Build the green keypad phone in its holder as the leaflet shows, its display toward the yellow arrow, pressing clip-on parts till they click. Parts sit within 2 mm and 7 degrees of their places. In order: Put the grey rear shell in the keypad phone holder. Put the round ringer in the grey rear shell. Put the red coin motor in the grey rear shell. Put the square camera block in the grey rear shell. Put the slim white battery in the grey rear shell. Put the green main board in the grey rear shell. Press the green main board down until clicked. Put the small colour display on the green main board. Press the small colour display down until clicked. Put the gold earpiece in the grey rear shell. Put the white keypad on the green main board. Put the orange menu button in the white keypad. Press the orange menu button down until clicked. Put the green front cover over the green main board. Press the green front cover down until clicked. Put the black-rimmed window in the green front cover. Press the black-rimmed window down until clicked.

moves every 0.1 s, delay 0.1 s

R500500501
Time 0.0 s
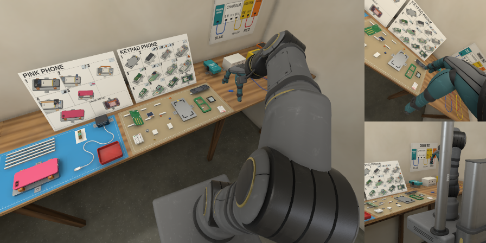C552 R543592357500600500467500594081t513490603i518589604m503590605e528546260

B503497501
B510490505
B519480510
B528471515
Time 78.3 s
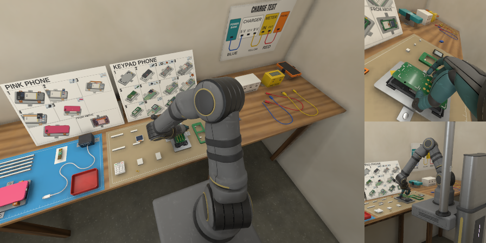C552 R496666357488593534595500532028t513512591i513567592m506538554e521561307

hold
hold
R500503500500498500500
R500506500501497499500
R500508500
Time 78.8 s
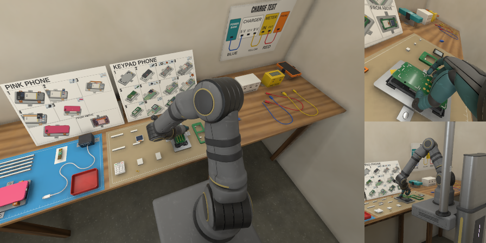C552 R496666357488593534594500533028t513512591i513567592m506538554e521562308

R500507500501498499500
R500507500
R500506500
hold
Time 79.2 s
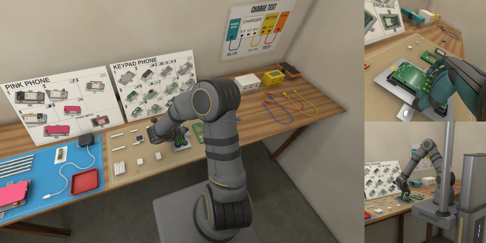C552 R496669357488593534594499535028t513512591i513567592m506538554e520563309

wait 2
Rt499503499i500496499
Rt500501500i500499500
Rt500499500i500501500
Rt499498500
Rt499498500i500503500
Rt500495503i500504503m500499502
Rt501496503m500499505
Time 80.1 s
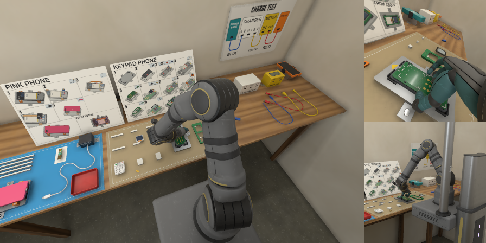C552 R496670356488593535593499536030t512511591i513568592m506538554e519564310

Rm500499506
Rm500500505
R500499501m500500503
R500498501m500500502
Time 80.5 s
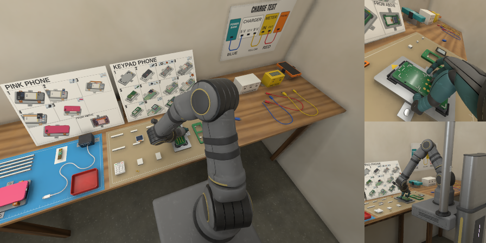C552 R496670356488593535593499536035t513507594i513572595m506536560e519564310

R500496500
R501495500498500500500
R500493501491500497500
R500493503483500494500
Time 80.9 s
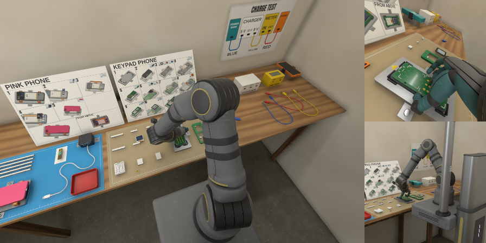C552 R496669356488593534593499536035t513507594i513572595m506536562e519563309

R499493504477500492500
R499494504475500492500
R499496502481500494500
hold
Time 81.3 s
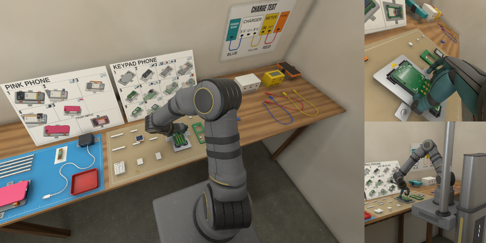C552 R496667357495599516593499536035t513507594i513572595m506536562e521565311

hold
R501499500
hold
hold
R500501501499500500500t500505497i500495497
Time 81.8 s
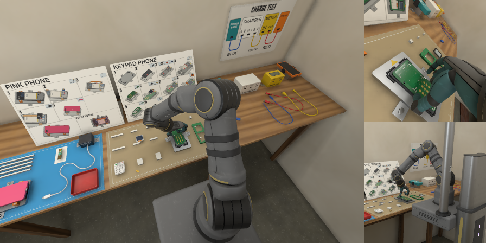C552 R496666356499600503593500536035t513507594i513572595m506536562e521566312

R500502500497500499500t501510497i501489497
R501503500t501510497i501489497
R501503499t500504500i500500499
R502503499t500504499i500498499m500500499
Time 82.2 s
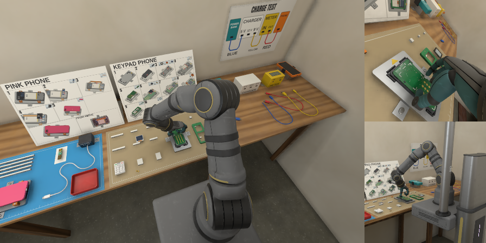C552 R496667356500600501593500536023t514514591i514563592m506536562e521567313

R501503499t500501499i500497500m500500501
R501503499
R501503499t500502500
R501504499t500501500m499500500
